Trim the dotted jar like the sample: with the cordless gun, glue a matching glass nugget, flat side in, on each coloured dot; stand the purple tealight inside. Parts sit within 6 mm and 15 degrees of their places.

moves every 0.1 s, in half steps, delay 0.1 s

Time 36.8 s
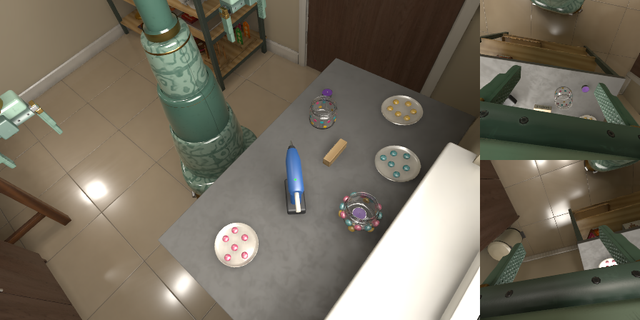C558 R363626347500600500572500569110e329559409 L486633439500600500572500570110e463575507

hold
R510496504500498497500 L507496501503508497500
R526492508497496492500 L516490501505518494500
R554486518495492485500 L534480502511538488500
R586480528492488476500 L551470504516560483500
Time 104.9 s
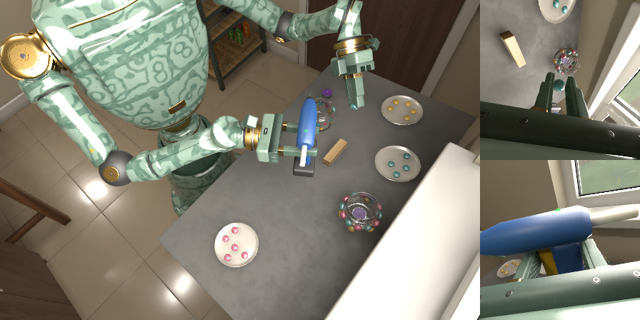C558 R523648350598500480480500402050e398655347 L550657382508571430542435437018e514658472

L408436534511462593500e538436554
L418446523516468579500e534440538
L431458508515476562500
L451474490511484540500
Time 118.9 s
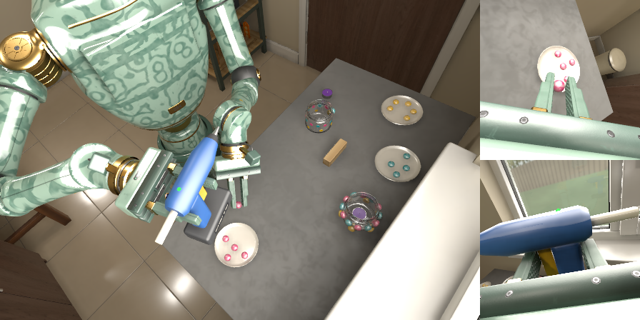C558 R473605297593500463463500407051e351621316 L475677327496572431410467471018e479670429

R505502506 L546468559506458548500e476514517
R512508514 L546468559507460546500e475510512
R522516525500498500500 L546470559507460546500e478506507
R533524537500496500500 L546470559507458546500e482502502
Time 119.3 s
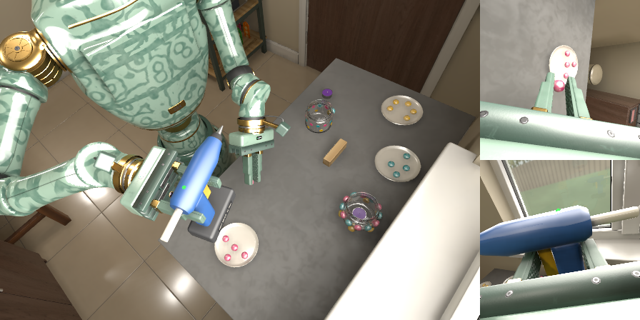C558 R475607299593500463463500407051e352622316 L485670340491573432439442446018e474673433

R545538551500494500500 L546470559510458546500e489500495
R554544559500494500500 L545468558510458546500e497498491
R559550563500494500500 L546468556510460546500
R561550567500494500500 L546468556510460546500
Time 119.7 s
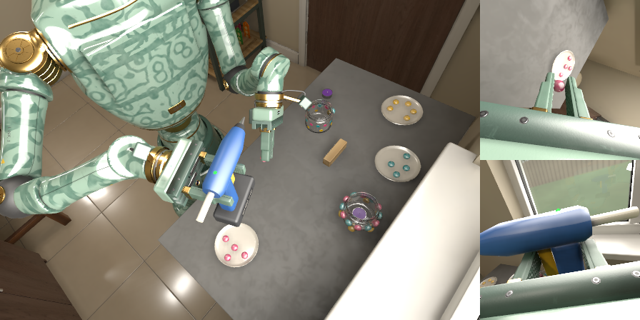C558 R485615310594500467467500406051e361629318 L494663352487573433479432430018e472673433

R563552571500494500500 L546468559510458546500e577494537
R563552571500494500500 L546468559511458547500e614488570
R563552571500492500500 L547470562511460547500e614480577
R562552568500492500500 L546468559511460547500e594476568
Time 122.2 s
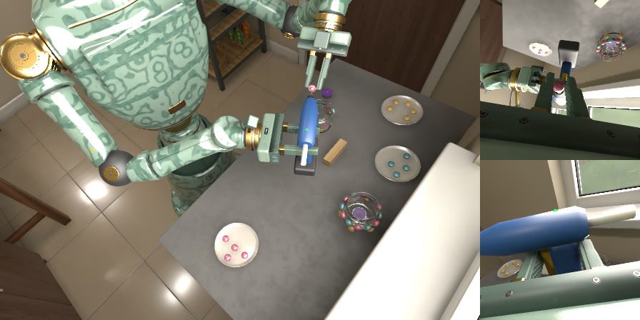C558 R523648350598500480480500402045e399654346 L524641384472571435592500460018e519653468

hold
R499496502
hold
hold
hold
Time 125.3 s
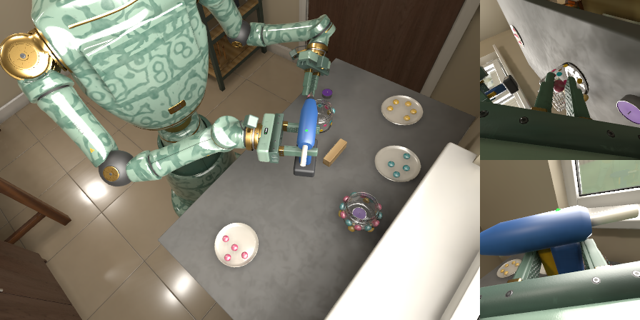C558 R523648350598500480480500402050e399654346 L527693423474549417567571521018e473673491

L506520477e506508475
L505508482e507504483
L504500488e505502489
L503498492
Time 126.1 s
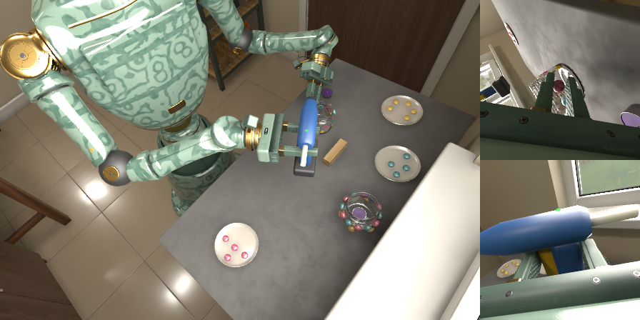C558 R523648350598500480480500402050e398654346 L529697417474550417568571521018e474675484

L501498498502500501506
L500500500
L498500499500500500500
hold
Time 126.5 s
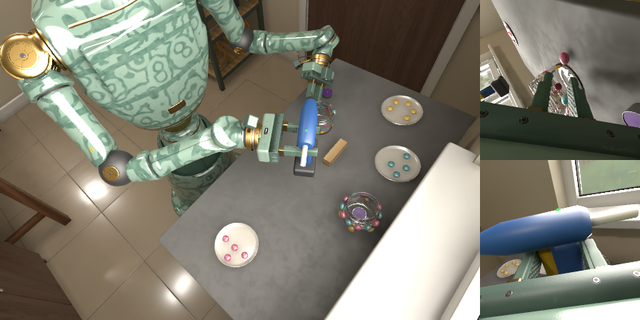C558 R523648350598500480480500402050e398654346 L530697417474550418567571522024e475675483

L500498497
hold
hold
hold
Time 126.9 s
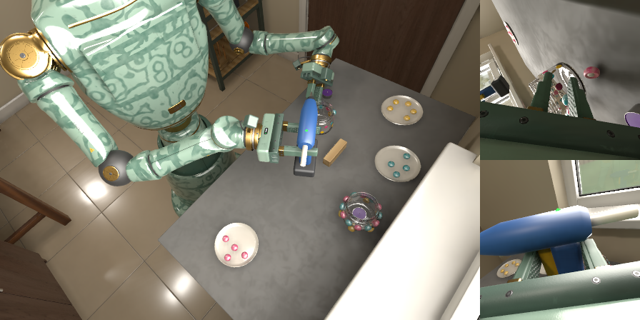C558 R523648350598500480480500402050e398654346 L530697416474550418567571522024e475675483

hold
hold
hold
hold
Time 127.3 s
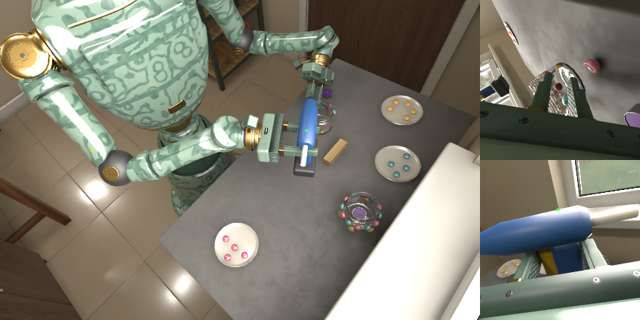C558 R523648350598500480480500402050e398654346 L530697416474550418567571522024e475675483

hold
hold
hold
L498498506
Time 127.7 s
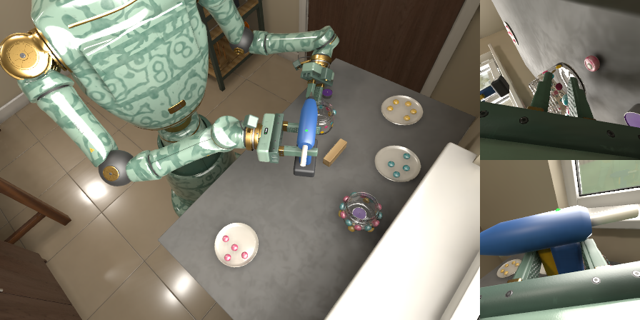C558 R523648350598500480480500402050e398654346 L530697416474550418567571522024e475675483

L498498510
L493496517
L491488523
L491466528498502496500
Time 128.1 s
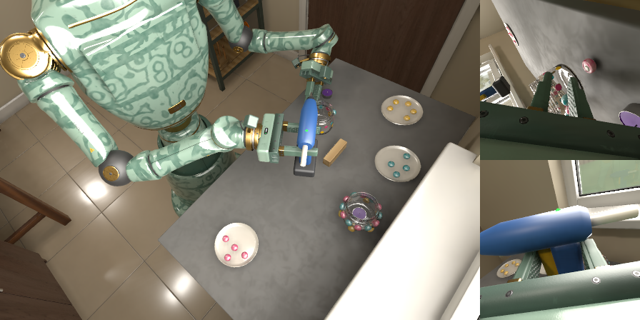C558 R523648350598500481481500402050e398654346 L529696419474550418567571522024e474675485

L492446529499504492500e499488533
L493438527498512479500e503488531
L493446527495520465500e504490525
L492478529493534447500e494498508
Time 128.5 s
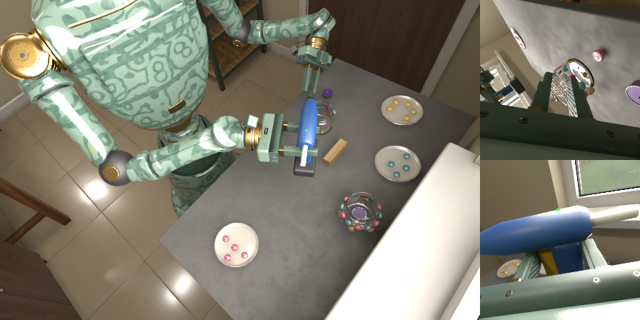C558 R523648350598500481481500402050e398654346 L527686425475552418576563517024e473672492

L495510531492544431520
L497528529493546429500
L496534527494544435500
L496528519495534451500e484512474
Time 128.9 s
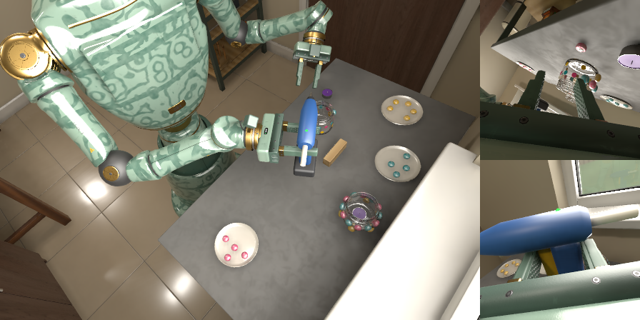C558 R523648350598500480480500402050e398654346 L526688431477559423597520487044e471673491

L498518513497522469500e490508479
L498508506500512486500
hold
L500500500501500498500
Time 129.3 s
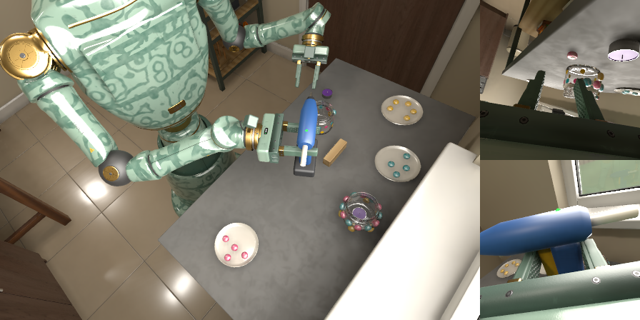C558 R523648350598500480480500402050e398654346 L526691433478563425596500472044e468675487

hold
hold
L498508499500500500480
L499518494
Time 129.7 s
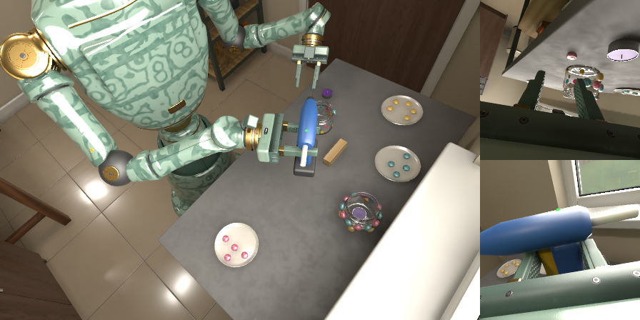C558 R523648350598500480480500402050e398654346 L526692433479563425596500473044e468675487

L500532490
L502540487
L504538483e497512459
L503528482e499510463
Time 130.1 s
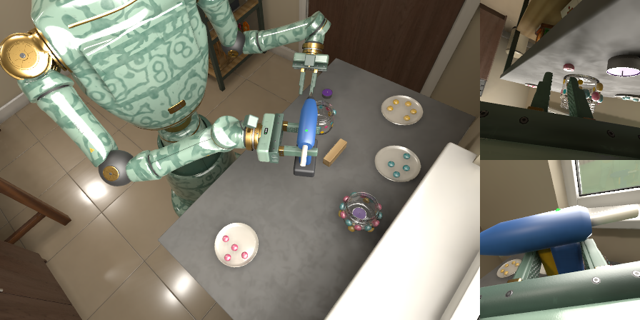C558 R523648350598500480480500402050e398654346 L527699431479563425596500473024e467676482

L503518482e501506471
L504512483e503504478
L504510488e504502483
L501506491e502502490
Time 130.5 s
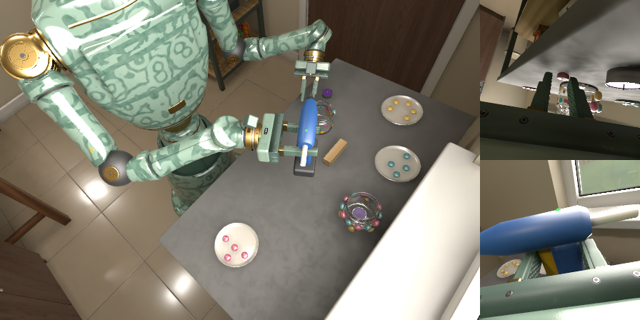C558 R523648350598500480480500402050e399654346 L528703427479563425596500473024e467678475

Le502500494
hold
hold
L500500500500500500491
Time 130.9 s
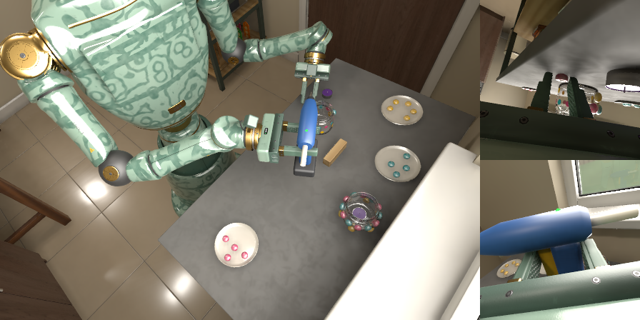C558 R523648350598500480480500402050e399654346 L528704426479563425596500473024e467678474

hold
hold
hold
L499498502500500500497
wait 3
L498496503
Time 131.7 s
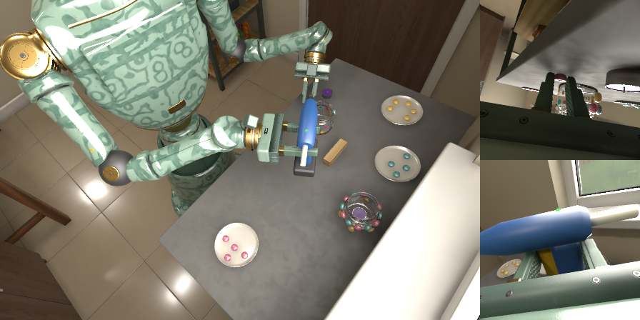C558 R523648350598500480480500402050e399654346 L528703426479563425596500473018e467678474

L496490509
L495478518500498503500
L494460525500496503500
L494434530500492507500e507484561
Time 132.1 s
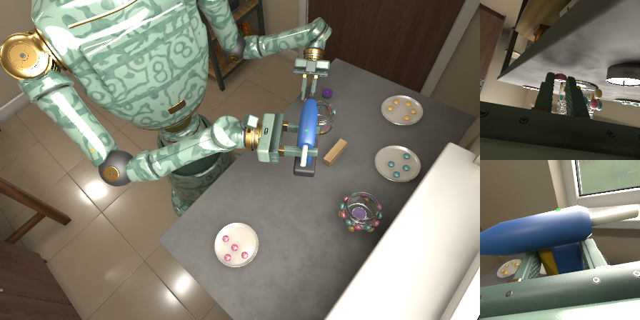C558 R523648350598500481481500402050e399654346 L527700429479563425596501474018e467678477

L494412533502488511500e512476574
L497402529502484518500e522468581
L501404523502476526500e528464575
L514426512503464538500e528468558
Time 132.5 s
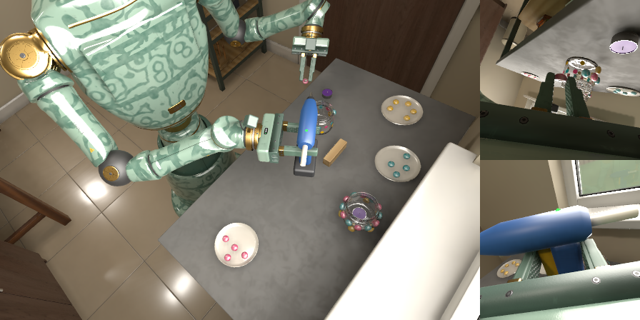C558 R523648350598500481481500402050e399654346 L526682435480562424598511484018e470673492

L525452503505452549500e526474540
L537476496507442561500e523482523
L542490493506436568500e521488512
L542498488504434571500e519492508
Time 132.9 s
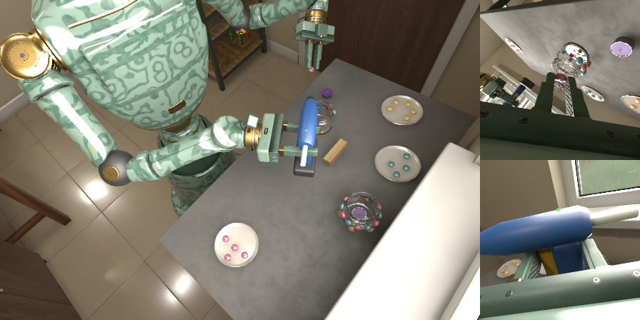C558 R523648350598500480480500402050e398654346 L532673435486559421586547520018e475667501

L542500488501434572500e517492507
L544498489500436570500e515492506
L544498489499436572500e518490505
L542498488497438574500e517490504
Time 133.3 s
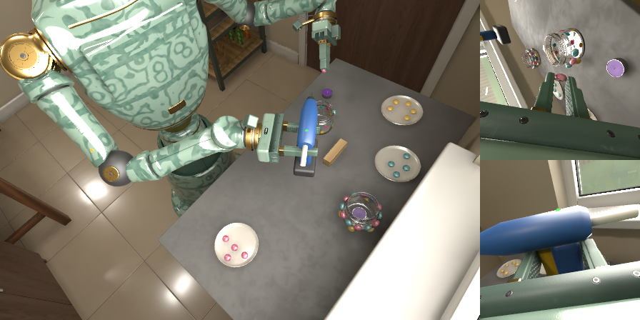C558 R523648350598500480480500402050e399654346 L542673432494555417533580551018e479665503

L543500491495438574500e517492504
L543498491493438573500e517492504
L543498491492438575500e517492504
L544498489489440575500e518490503
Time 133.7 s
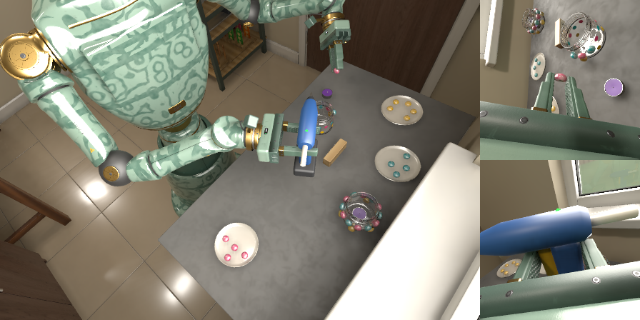C558 R523648350598500480480500402050e399654346 L551673430503551414463580547018e483663504

L542500488487440574500e516492501
L543500491486440576500e516492501
L540502491485442575500e517494500
L537512492483450566500e511498495
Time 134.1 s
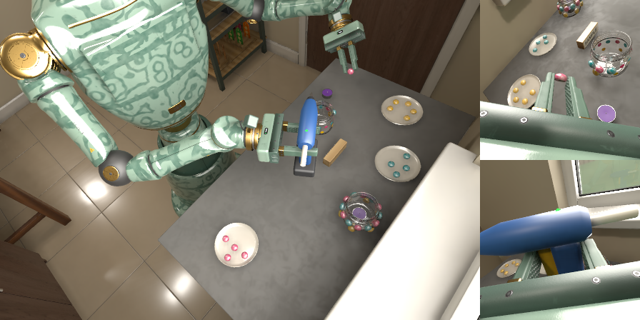C558 R523648350598500480480500402050e398654346 L560673428513548413412546513018e488661505

L529528493486458556500e504504491
L517548497489468541500e491514484
L507566497492476529500e483522479
L503574500493484520500e484524474
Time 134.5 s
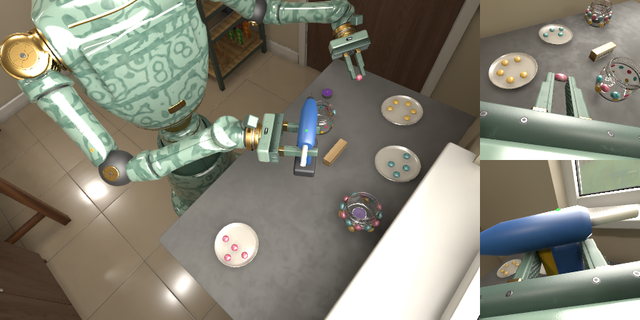C558 R523648350598500480480500402050e398654346 L566681426520546413402511483018e489662503

L500570500495490514500e486522475
L499552502499494509500e489516480
L497532500499496504500
L497514500
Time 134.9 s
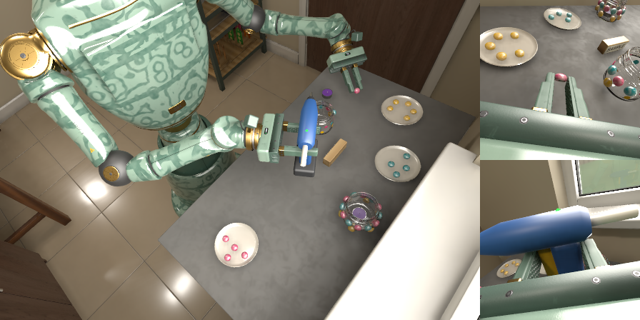C558 R523648350598500480480500402050e399654346 L566694426521545413403500476018e486666498

L499504502502498501500
hold
hold
hold
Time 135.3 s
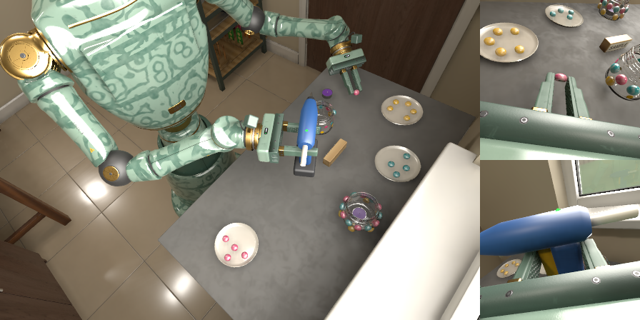C558 R523648350598500480480500402050e399654346 L566695426522546414403500475018e485667497

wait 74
L500504500
L500508500
L497514500
L497520500
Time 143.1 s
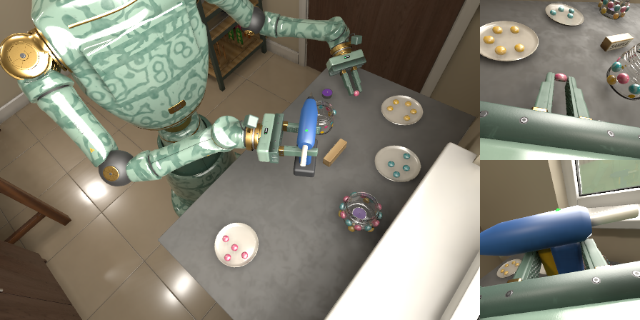C558 R523648350598500480480500402050e399654346 L566697426522546414403500475018e485667497

L497524500
L499524502
L500518500
L500510500
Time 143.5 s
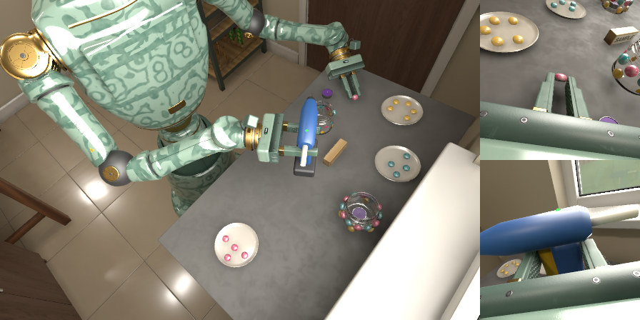C558 R523648350598500480480500402050e399654346 L566702426522546414403500475018e485668495

L499504502
L497500500500500500506
hold
hold
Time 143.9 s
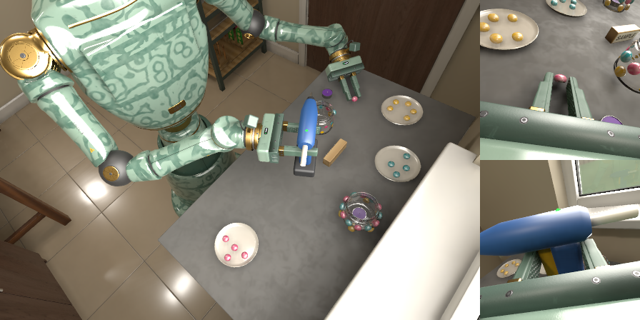C558 R523648350598500480480500402050e399654346 L566703426522546414403500475024e485668494

L499500502
hold
hold
hold
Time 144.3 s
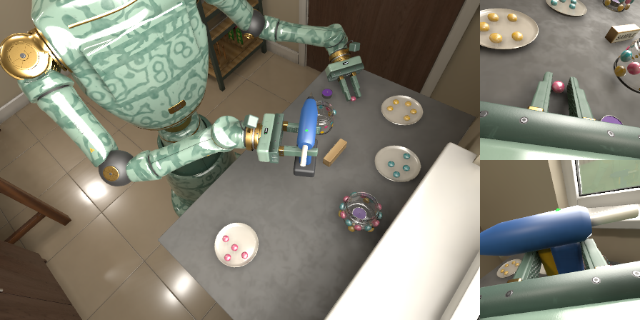C558 R523648350598500480480500402050e399654346 L566703426522546414403500475024e485668494

L500498500
hold
hold
hold
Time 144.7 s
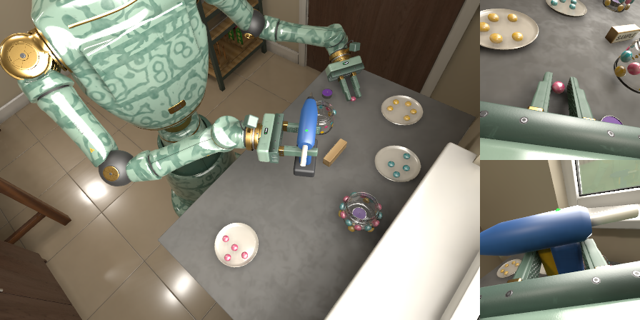C558 R523648350598500480480500402050e399654346 L566703426522546414403500475024e485668494

hold
hold
L499488502500500500520
L499476502
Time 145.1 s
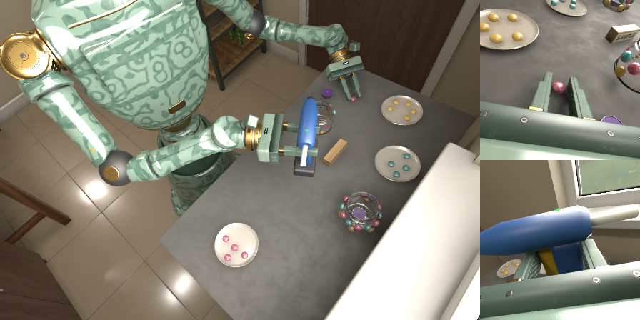C558 R523648350598500480480500402050e399654346 L566703426522546414403500475024e485668494

L500462500
L500452500
L500456500
L500468500
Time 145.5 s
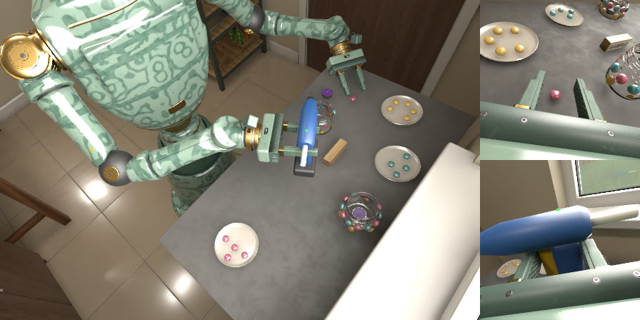C558 R523648350598500481481500402050e399654346 L566695426522546414403500475044e486666498

L500482500
hold
hold
hold
L499498502503504500500
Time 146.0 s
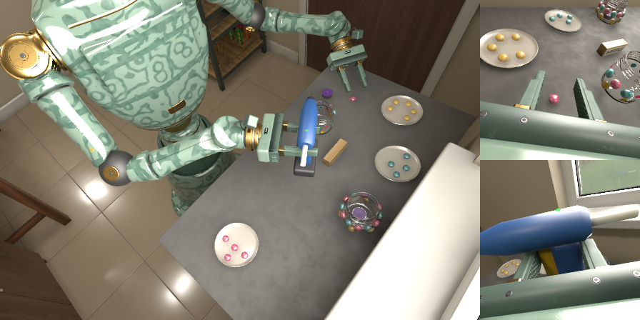C558 R523648350598500480480500402050e399654346 L566692426522546414403500475044e486665500

L498498503509510501500e518490503
L498500503518516503500
L498500503525522503500
L497500505529524503500
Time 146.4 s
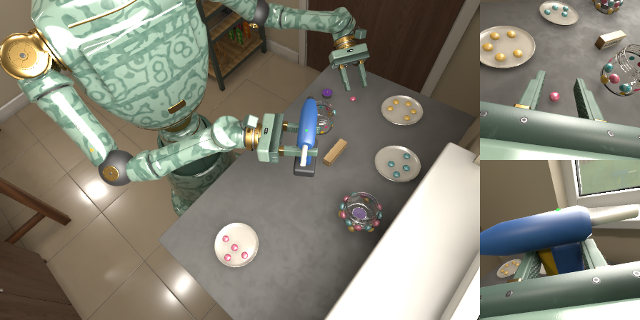C558 R523648350598500480480500402050e398654346 L566692427514554417401501484044e490662500

L498498506529524503500
L498498506525518503500
L498498503516510501500
L499498502507504500500
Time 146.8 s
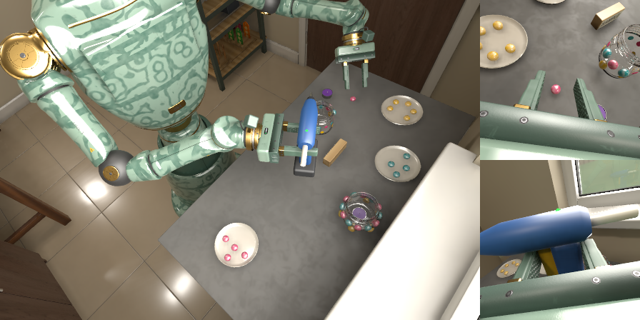C558 R523648350598500480480500402050e398654347 L566692428501569428400500499044e501654503

hold
L499498502
hold
L498500499500500500480
L500506497
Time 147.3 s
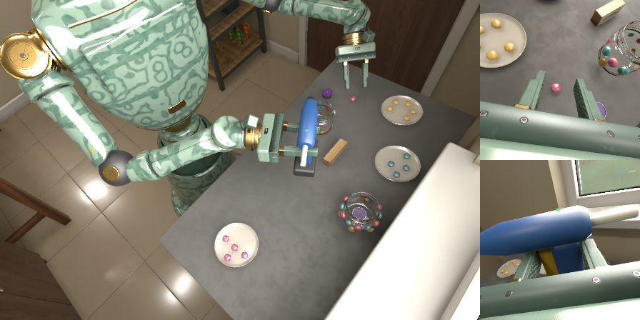C558 R523648350598500481481500402050e398654347 L566692428500570429400500500044e503652504

L500516497
L499528494
L497538493
L497538493
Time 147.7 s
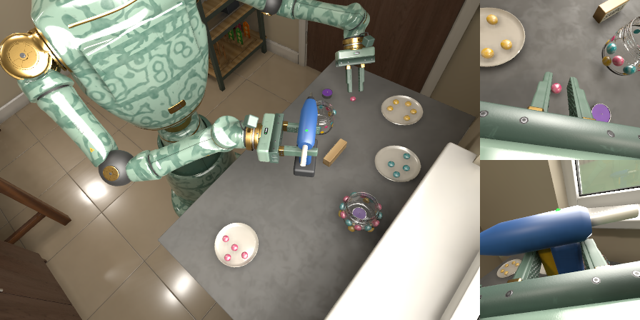C558 R523648350598500480480500402050e398654347 L566696427500570429400500500024e502654502

L500532497
L498522499
L499514502
L499506502
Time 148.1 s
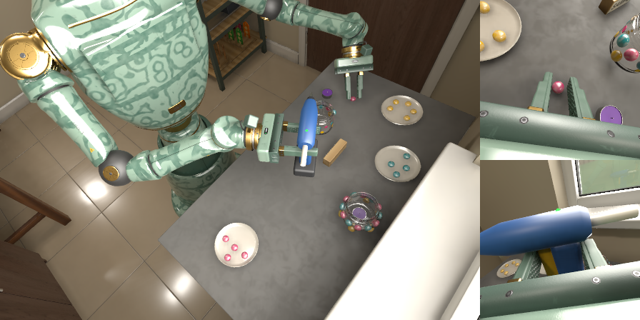C558 R523648350598500480480500402050e398654346 L566703426500570429400500500024e502656499

hold
hold
L499498502502502501491
hold
L500498500500500500500
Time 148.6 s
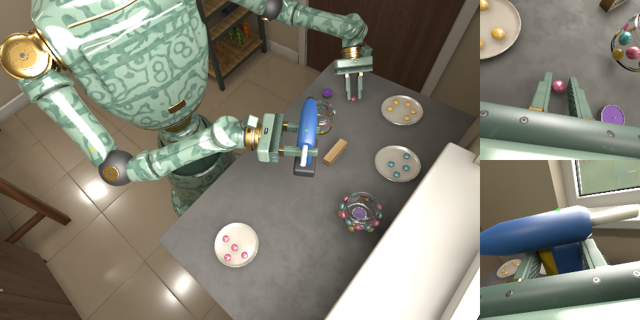C558 R523648350598500480480500402050e398654347 L566703426500571429400500500018e502657499

L498500499
hold
hold
hold
L499490502
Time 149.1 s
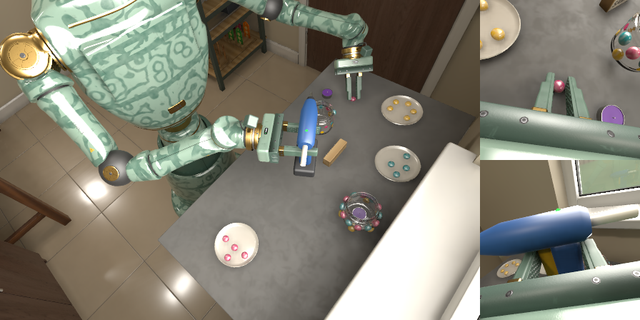C558 R523648350598500480480500402050e398654347 L566703426500571429400500500018e502657499

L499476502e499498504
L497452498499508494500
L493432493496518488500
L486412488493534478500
